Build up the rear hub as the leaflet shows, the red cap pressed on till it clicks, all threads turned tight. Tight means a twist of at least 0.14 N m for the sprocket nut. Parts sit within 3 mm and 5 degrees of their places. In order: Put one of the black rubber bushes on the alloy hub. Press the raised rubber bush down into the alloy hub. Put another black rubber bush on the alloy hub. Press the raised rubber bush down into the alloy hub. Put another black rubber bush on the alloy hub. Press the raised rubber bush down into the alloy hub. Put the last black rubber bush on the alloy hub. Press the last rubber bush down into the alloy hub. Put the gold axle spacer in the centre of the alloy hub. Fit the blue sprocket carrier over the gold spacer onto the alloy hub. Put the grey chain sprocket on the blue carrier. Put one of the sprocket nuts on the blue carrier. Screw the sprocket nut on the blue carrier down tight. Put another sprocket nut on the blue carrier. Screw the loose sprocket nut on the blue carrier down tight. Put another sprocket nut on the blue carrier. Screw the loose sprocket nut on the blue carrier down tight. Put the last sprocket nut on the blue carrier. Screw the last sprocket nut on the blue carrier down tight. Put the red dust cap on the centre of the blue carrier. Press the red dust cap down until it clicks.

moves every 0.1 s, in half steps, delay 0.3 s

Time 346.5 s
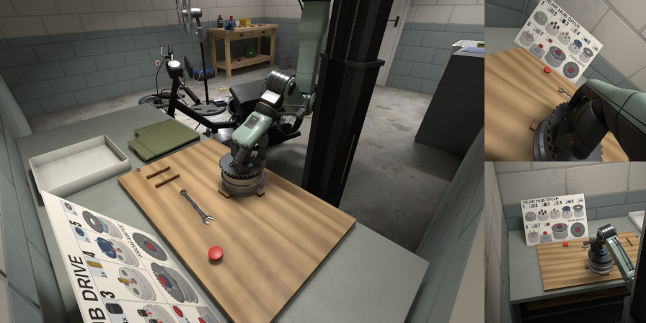C534 R505609397497600497428495431009t522536628i523577631m508552590r487548580e562593490

R499500499500468500500
R500500500500468500500
R500500500499466499500
R500500500499474499500
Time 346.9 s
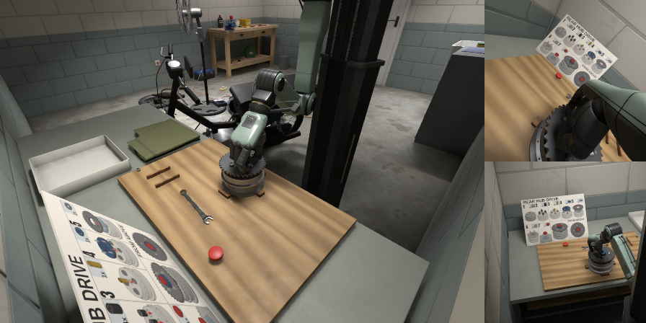C534 R505609397497600496448495415009t522536628i523577631m508552590r487548580e562593490

hold
R500500500500498500500
hold
hold
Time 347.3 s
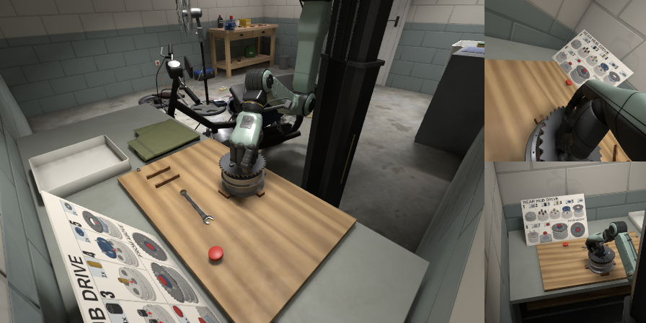C534 R505609397498600495467494406009t522536628i523577631m508552590r487548580e560593489

Rt500503500i500496500
Rt501504500i501495500
Ri501495500
Rt500502500i501495500
Rt500501500i501495500
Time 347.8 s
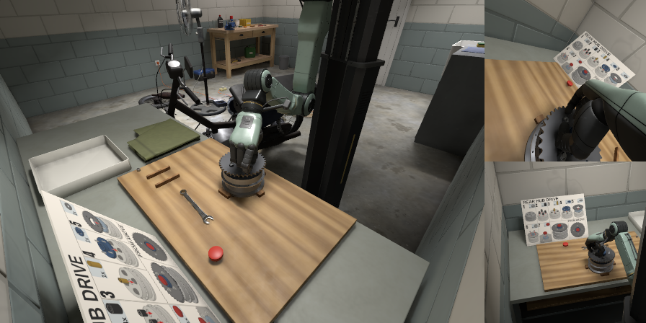C534 R505609397498600495467494406007t522537628i524575631m508552589r487548580e560593489

Rt500501500i501495500
Rt500503500i500497499
Rt500504500i500500499
Rt500504498i500495497
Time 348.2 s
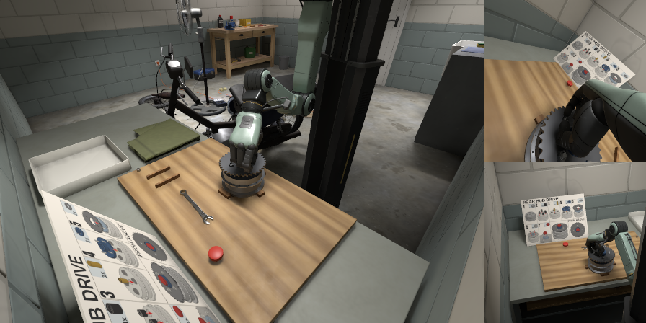C534 R505609397498600495467494406001t522540628i525569631m508552590r487548580e560593489

Rt502513493i503485492m500500497r500500497
Rt503522487i505477486m500499496r500500496
Rt503523486i503477485
R501500501500506500500t503525484i501476483m500500496r500500497
R499502501500520500500m500500496r500500497
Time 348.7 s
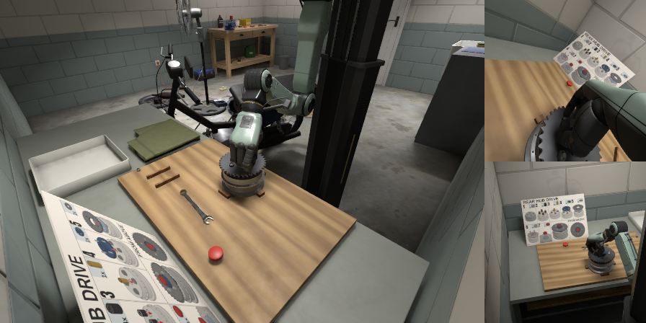C534 R505609397498600495467494406000t523541629i529568631m508552588r487549578e560593489

R497502503500528500500m500500496r500500497
R497502503500532500500m500500496r500501497
R497502503500532500500m500500496r500501497
R497502503500532500500
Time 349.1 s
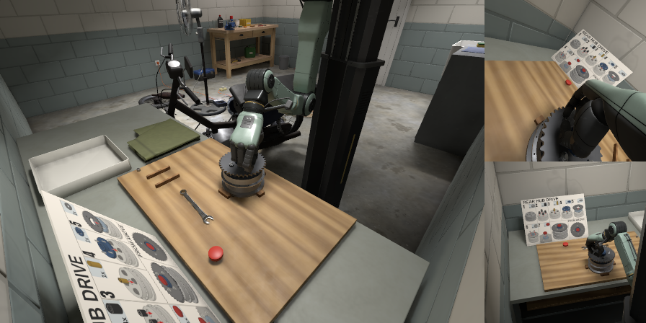C534 R506609397498600495458495409000t520542629i525568631m508552583r487549574e562593490

R497502506501532501500t508525484m500501497r500501497
R497502506501532501500
R497502506501532499500
R497502506501534499500t510525483i505476483m500501498r500501498
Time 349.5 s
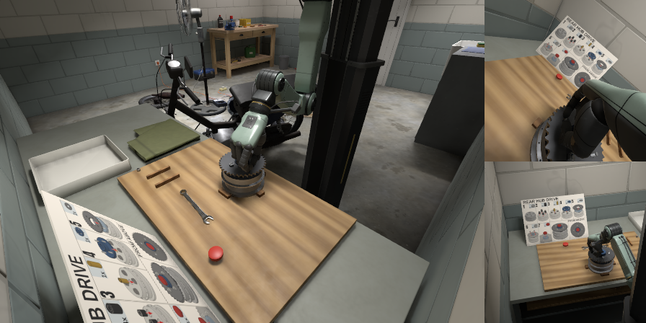C534 R506609396497600495438494422000t518542629i525568631m508552579r487550571e563593491

R497502506500526500500
R496502507500514500500
hold
hold
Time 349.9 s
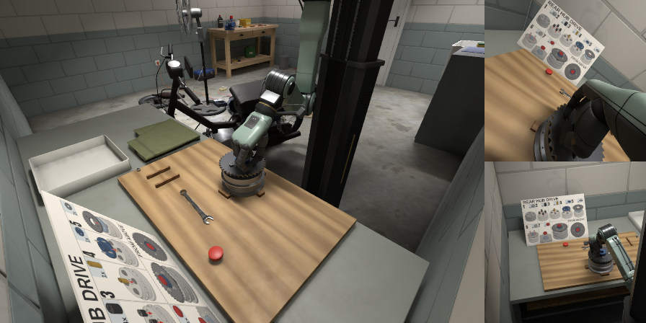C534 R506609396496600497422495438000t517542629i525568631m508553576r487551568e562593489

Rt509520488i503481488
Rt503507497i501493497
Rt500499500i499500500
Ri499501500
Rt499498500i500501500
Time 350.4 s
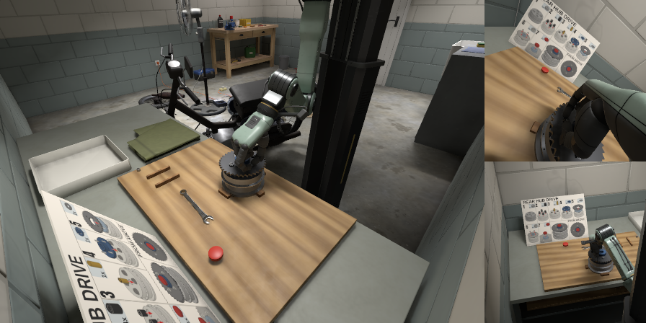C534 R506609396496600497420495440000t517542629i526568631m508554575r487551567e562593489

Ri500501499
Rt500496500i500503500
Rt502494500i499508499m500499504r500499504
Rt504495500i499509499m500499507r500497507
